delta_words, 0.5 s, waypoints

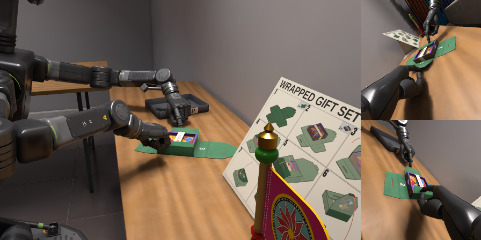R -78 428 845, 17 97 17, 70 -24 67, 0, tips 33 78 95, 29 110 121, 5 40 64, -10 38 59, -22 37 55. L -15 457 1124, 12 95 -28, -38 30 87, 0, tips 33 -78 95, 29 -110 121, 6 -40 64, -10 -38 58, -22 -37 55. Base. Camera 1211, -1 35 94, 100 2 0

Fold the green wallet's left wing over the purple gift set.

R down 7 near 2 tipnear 1 tipleft 1t500501500i498490503m500500500r500500500l500500501 L left 5 up 7 near 24 tipaway 2 tipleft 1t500500500i500500500m500500501r500500500l500500501 B500500500
